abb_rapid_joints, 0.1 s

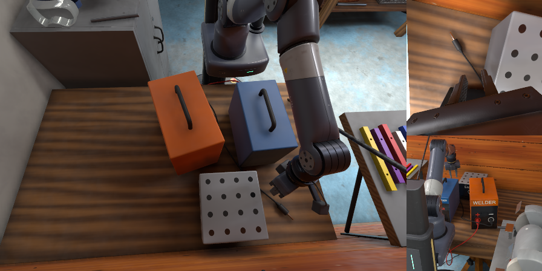R joints -5 60 48 -3 65 -18, 699 47 163, 13 -3 -99, 41 -91 8, 31. Torso joints 402. Base. Camera 752 -207 732, -40 7 -91, 11 99 3
MoveAbsJ [-5.0,59.6,47.7,-2.7,65.3,-18.4], vmax, fine, tool0;
g_MoveTo 31.0;
Set_torso [401.5];
Set_base [0.0,0.0,0.0];

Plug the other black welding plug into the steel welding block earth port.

MoveAbsJ [-7.6,67.3,38.3,-1.6,65.4,-22.2], vmax, fine, tool0;
